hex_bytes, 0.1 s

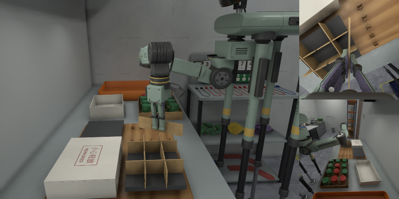R 33 306 686, 1 100 1, 46 -1 89, 2. Base. Camera 440, 0 30 95, 100 1 0

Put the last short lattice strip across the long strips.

7E57617FF8027F6727FFF800800800
